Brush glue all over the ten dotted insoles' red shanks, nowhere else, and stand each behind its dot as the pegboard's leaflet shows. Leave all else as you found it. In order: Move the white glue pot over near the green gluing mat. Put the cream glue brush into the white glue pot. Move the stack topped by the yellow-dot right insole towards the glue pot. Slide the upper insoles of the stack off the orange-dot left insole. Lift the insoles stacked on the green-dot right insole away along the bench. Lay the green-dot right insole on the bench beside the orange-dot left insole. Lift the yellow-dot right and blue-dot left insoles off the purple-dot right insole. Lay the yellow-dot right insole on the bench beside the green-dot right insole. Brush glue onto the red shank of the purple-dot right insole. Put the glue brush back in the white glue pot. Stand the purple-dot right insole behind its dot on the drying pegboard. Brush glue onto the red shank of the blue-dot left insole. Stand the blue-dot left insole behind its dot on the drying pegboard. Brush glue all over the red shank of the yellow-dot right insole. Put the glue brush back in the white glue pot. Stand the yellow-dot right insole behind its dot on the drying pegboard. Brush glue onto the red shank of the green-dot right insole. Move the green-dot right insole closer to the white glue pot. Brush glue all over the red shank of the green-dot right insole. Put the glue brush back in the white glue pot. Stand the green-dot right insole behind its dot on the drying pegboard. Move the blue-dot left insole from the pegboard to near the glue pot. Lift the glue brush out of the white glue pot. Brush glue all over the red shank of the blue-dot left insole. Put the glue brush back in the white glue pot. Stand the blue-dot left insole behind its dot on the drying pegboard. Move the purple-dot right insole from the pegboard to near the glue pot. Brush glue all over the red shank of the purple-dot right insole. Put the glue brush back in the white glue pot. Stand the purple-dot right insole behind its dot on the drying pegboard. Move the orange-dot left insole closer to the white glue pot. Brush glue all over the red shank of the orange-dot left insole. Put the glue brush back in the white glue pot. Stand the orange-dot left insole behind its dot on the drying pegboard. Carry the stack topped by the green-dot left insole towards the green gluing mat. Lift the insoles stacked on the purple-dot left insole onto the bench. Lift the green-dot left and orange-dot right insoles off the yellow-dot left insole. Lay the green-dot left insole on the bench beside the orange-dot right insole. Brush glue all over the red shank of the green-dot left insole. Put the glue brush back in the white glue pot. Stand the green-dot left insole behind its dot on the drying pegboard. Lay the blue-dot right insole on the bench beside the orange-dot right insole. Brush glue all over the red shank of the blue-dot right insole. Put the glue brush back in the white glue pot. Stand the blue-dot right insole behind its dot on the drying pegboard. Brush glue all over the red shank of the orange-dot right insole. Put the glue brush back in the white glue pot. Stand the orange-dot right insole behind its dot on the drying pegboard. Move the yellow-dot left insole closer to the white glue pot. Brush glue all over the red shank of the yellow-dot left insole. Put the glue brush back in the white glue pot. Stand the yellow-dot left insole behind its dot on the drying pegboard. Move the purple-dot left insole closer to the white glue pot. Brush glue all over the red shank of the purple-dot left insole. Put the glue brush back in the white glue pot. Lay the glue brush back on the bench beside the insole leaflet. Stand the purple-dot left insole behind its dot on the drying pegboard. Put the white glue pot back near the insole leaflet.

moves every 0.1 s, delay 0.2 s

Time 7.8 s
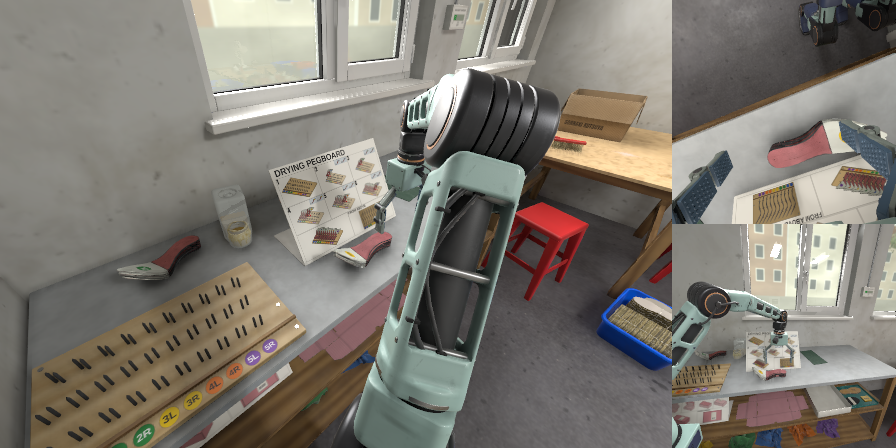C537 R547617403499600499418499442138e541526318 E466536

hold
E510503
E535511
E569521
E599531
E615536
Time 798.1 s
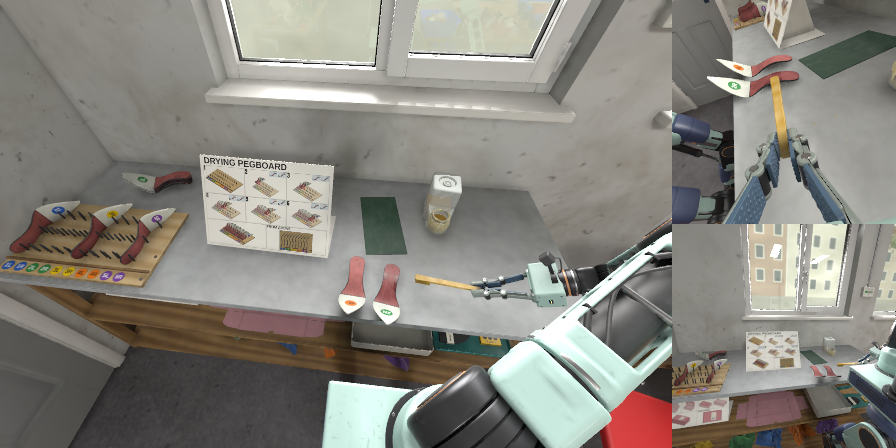C549 R605679343419555519523500597013e615570300 E506549

B500527500
B500524500
B500520500
R501500500 B500515500
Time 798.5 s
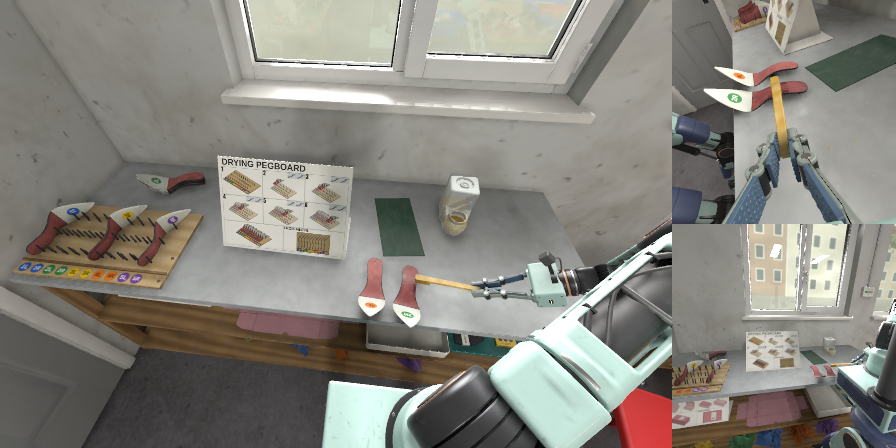C549 R605679343419555519523500597013e617570300 E506549

B500509500
hold
hold
hold
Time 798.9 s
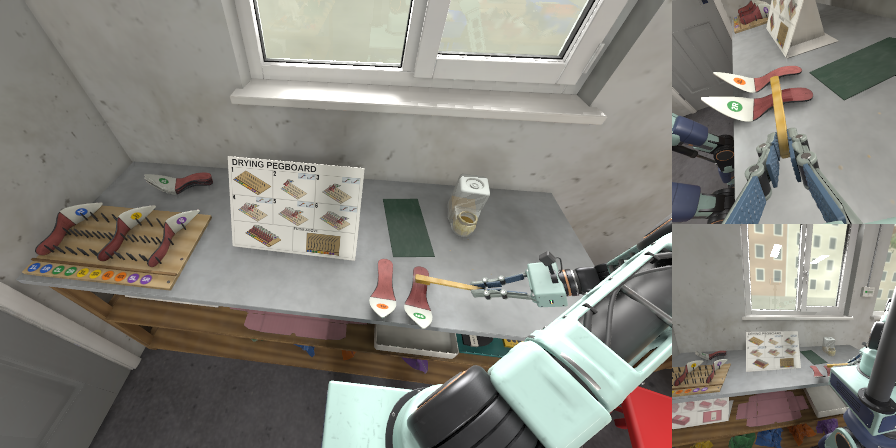C549 R605679343419555519523500597013e617570300 E506549

hold
hold
hold
hold
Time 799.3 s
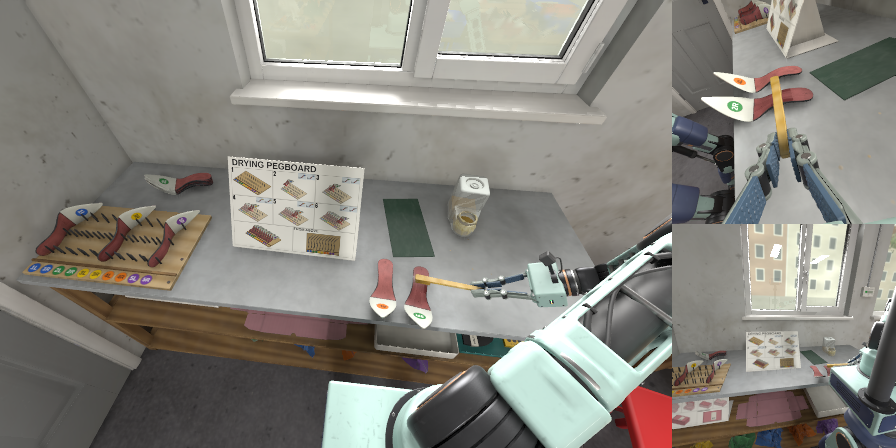C549 R605679343419555519523500597013e617570300 E506549

hold
hold
hold
hold
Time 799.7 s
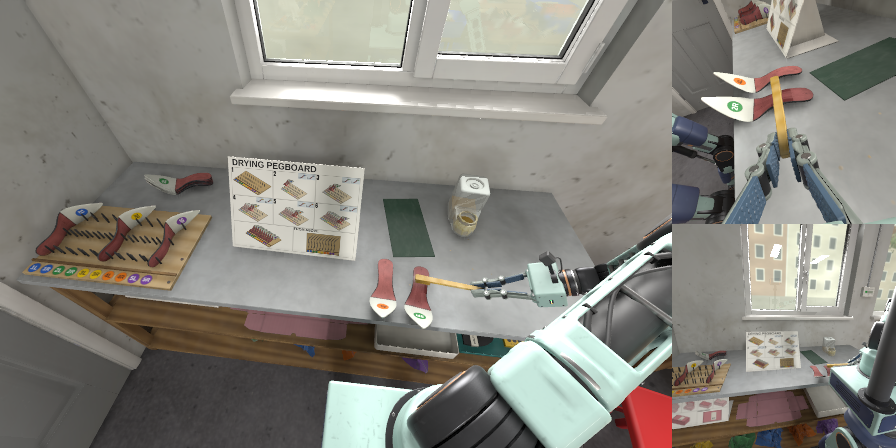C549 R605679343419555519523500597013e617570300 E506549

R501503508496500501500
R501507516492500503500
R500509519491500503500
R501508518492501503500
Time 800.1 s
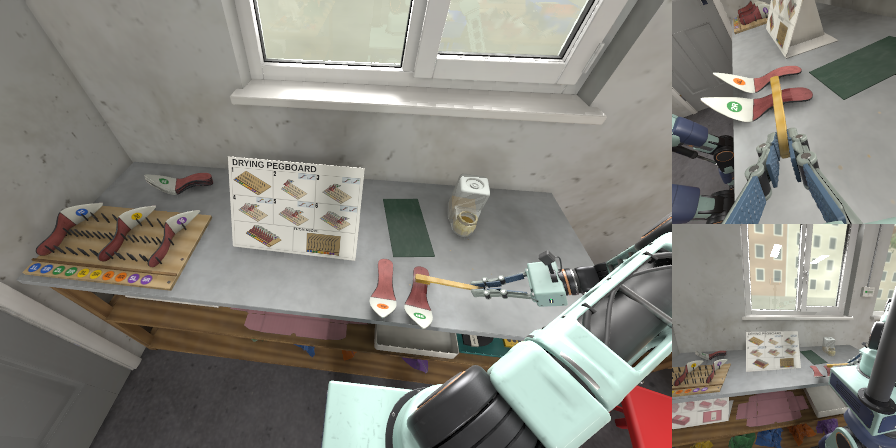C549 R605680344419555518523502597013e617571302 E506549

R501508511495501502500
R500509506
R500509516496501501500
R499509527493500501500
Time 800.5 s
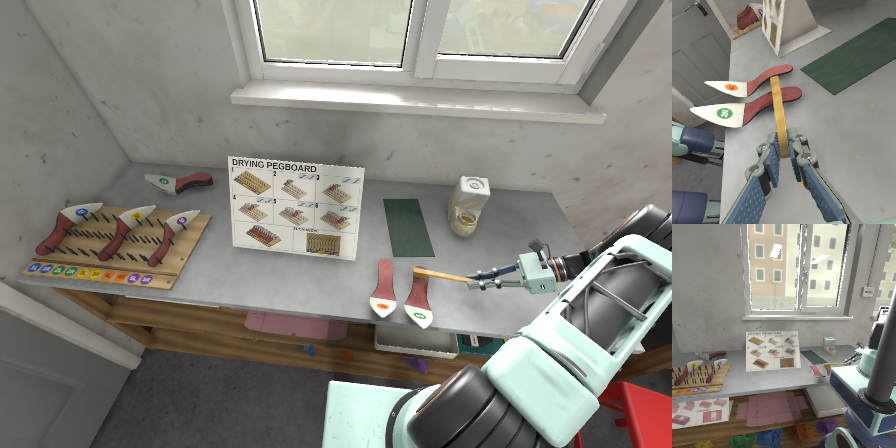C549 R605683351416554512523515596013e615581307 E506549

R497508519
R498505504
R511501495500501499500
R525499492
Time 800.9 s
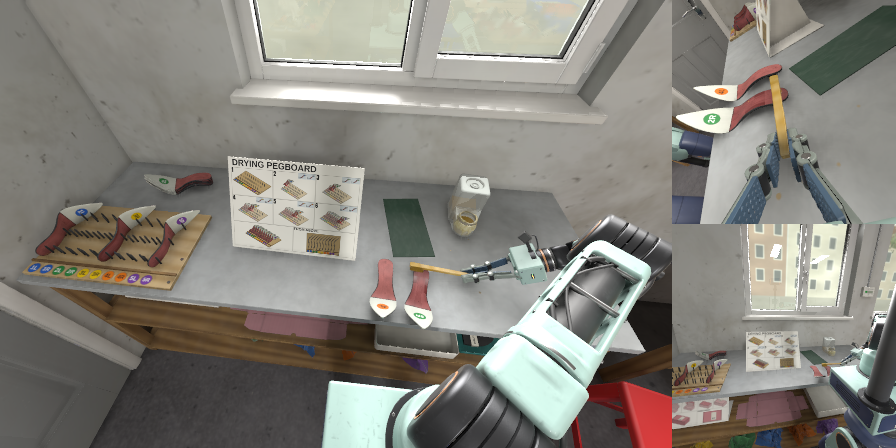C549 R604687358416553507522522595013e613591311 E506549

R532500491
R528500492500500500500
R504500499
R479500506500500499500
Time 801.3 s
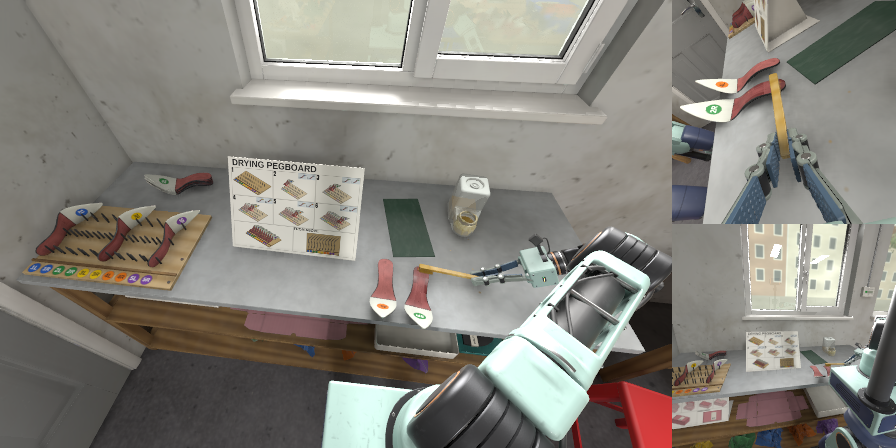C549 R613687356416554508523522595013e615597309 E506549

R466500510
R470499508
R495499501500499499500
R522500494
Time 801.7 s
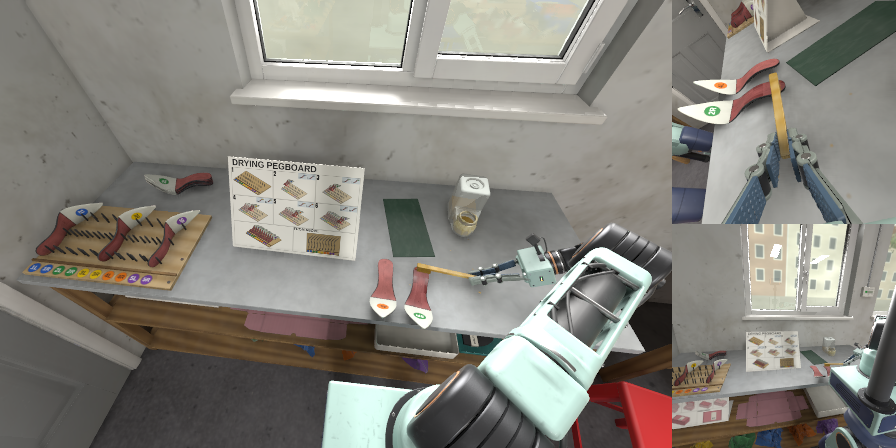C549 R608687357417555508523522595013e614592310 E506549

R534500490
R529500491
R504500499500500499500
R479501506
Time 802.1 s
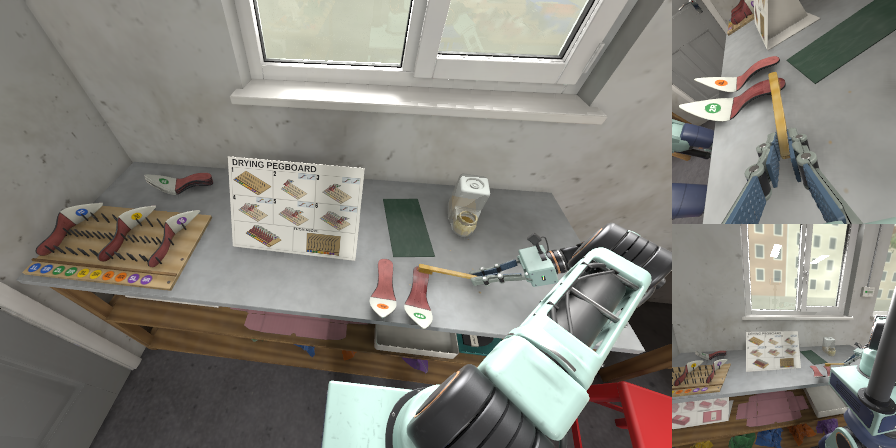C549 R613687356417556507523521595013e615595309 E506549

R466500510
R470499508
R496499501499500499500
R522499494
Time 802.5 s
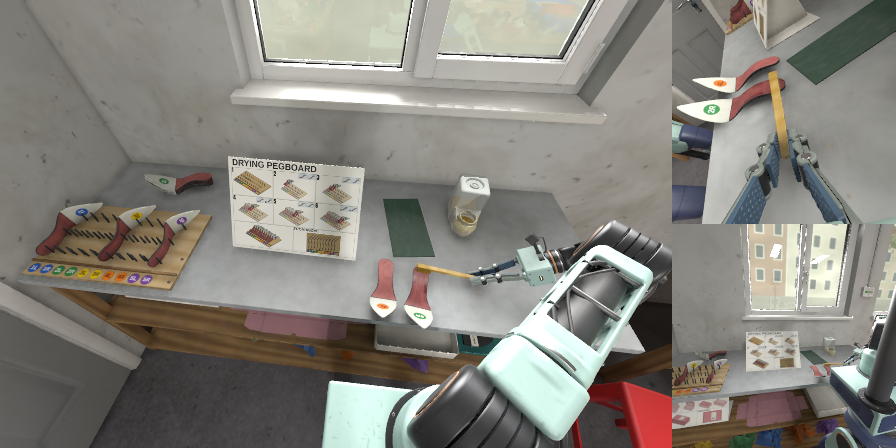C549 R608687357418556507523521595013e613591311 E506549

R534500491500500500500
R530501491
R505500498
R478500506500500499500
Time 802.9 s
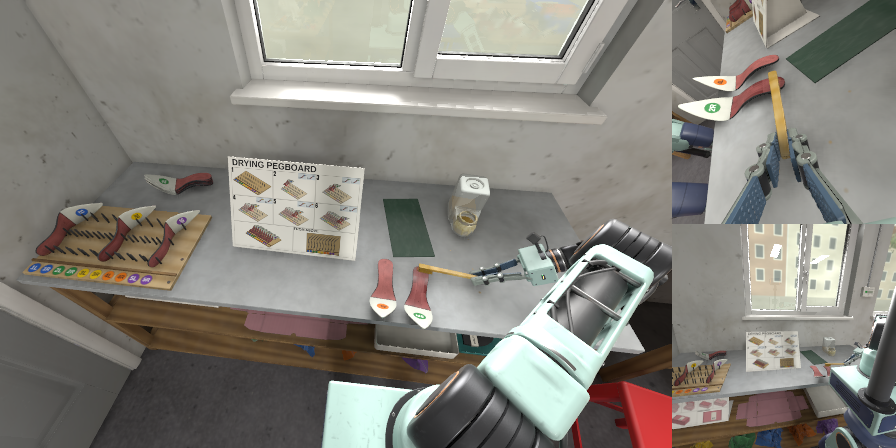C549 R613687356418557507523522595013e614593310 E506549

R466500510
R470499509
R495500502
R522500494500500499500
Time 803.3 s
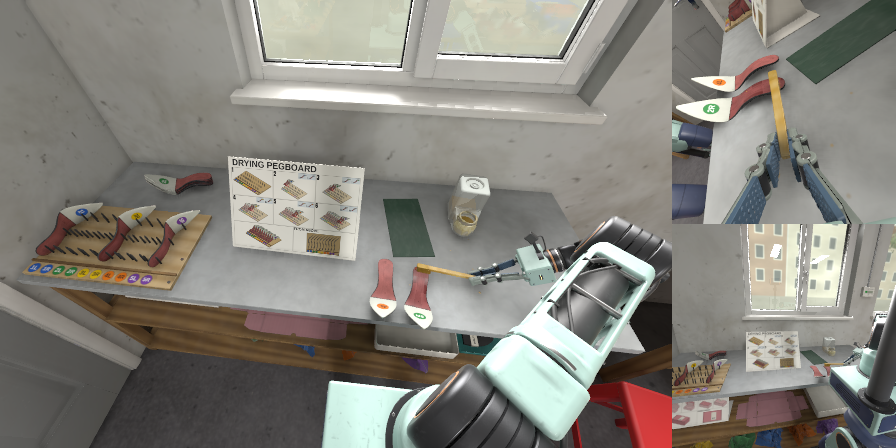C549 R608687357419558507523521595013e613589311 E506549

R534500489
R529499491500500500500
R505500499
R479501507500500499500
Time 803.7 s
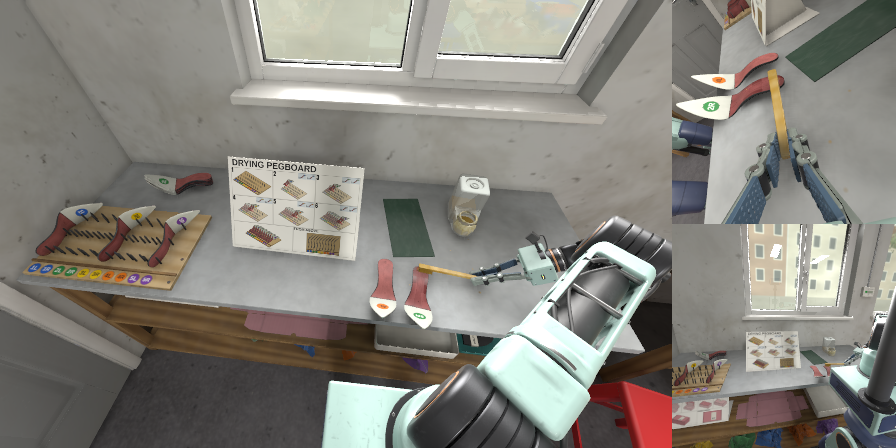C549 R613687356419559507523521595013e614591310 E506549

R467500510
R469499508
R495499501499499499500
R521499494
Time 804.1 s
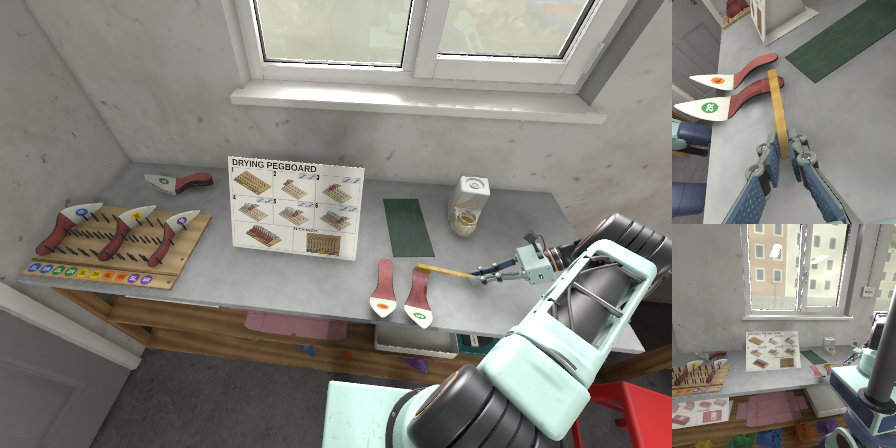C549 R608687357420559507523521595013e613588311 E506549

R534500490
R530501491
R505501499
R479500506500500499500
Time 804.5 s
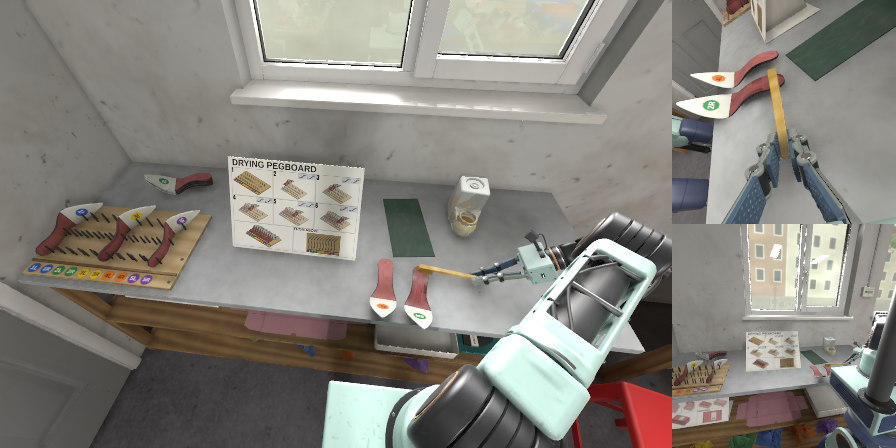C549 R613687356420560505523522595013e613590311 E506549

R466499510
R470499509
R495500501
R522499494500500499500
